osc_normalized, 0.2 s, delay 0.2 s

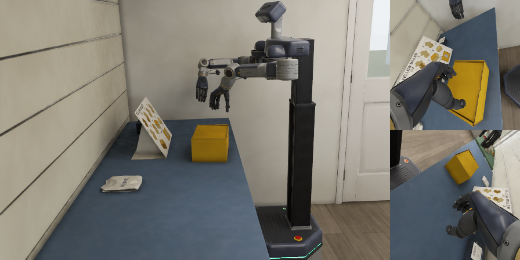R 452 -314 211, 18 -7 -98, -8 99 -9, 50, tips 15 15 124, 21 79 125, 4 80 125, -12 80 121, -28 82 109. L 355 194 264, 0 0 -100, -57 82 0, 70, tips 15 -4 124, 21 -90 125, 4 -90 125, -13 -90 122, -28 -91 109. Base. Camera 459 2133 728, 2 -96 -29, -100 -1 -4

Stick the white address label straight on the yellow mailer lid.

[-0.002, 0.014, 0.005, -0.004, -0.001, 0.000, -0.04, 0.000, 0.000, 0.000, 0.000, 0.000, 0.000, 0.000, 0.000, 0.000, 0.000, 0.000, 0.000, 0.000, 0.000, 0.000, -0.002, 0.014, -0.002, -0.004, -0.001, 0.000, -0.47, 0.000, 0.000, 0.000, 0.000, 0.000, 0.000, 0.000, 0.000, 0.000, 0.000, 0.000, 0.000, 0.000, 0.000, 0.000, -0.001, 0.001, 0.000]
